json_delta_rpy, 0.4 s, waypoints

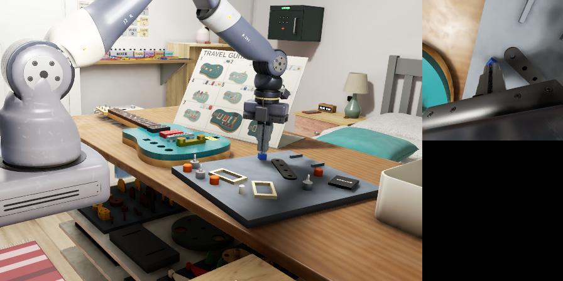R 612 -80 55, 0 0 -100, 46 -89 0, 4. Base. Camera -177 -809 354, 62 74 -26, 78 -63 4

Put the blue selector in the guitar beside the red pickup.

{"arm": {"position": {"x": -14.9, "y": 20.5, "z": 47.9}, "rotation": {"roll": 0.1, "pitch": 0.0, "yaw": 1.8}, "grip": 0.00}}
